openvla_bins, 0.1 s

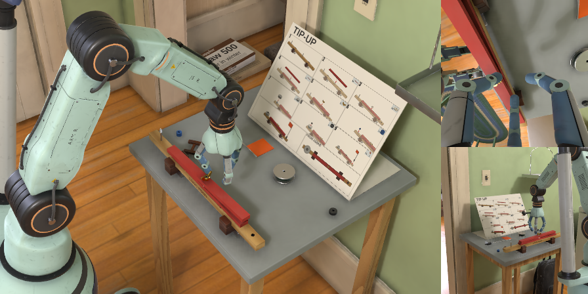R 3 60 1665, -1 73 68, 97 16 -16, 46, tips 0 -33 147, 26 15 147, -26 15 147. Base. Camera 1274, 0 -73 -68

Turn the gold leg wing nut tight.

130 131 125 128 117 117 79 128 128 128 128 128 128 128 128 128 128 128 128
